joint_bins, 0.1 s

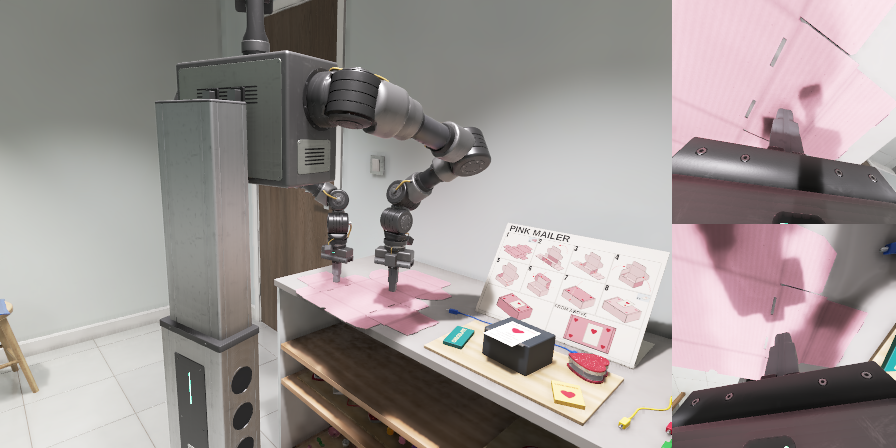R joints 74 25 -122 102 -55 -21 -26, 410 -203 78, -1 0 -100, 17 -99 0, 0. L joints 62 2 -106 56 -61 -14 144, 503 69 18, 0 0 -100, 0 100 0, 0. Torso joints 922. Base. Camera -691 -746 542, 80 55 -22, 57 -82 2

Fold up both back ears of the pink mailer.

123 127 126 120 134 129 127 0 128 128 128 128 128 128 128 0 128 128 128 128
